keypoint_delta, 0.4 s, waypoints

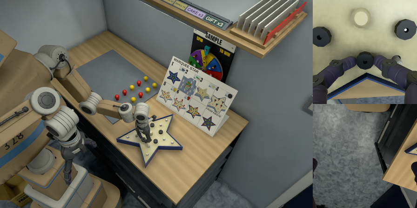R -244 755 364, 0 100 0, 41 0 91, 126, tips 0 -74 146, 0 74 147. L -57 1109 671, 0 100 0, 70 0 -72, 22, tips 0 20 146, 0 -19 147. Base. Camera 1158, 1 77 64, 100 -1 0

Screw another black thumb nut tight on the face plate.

R500500500501500500501500500 L501503499482499511515499493t500492497i500512496 B500500500
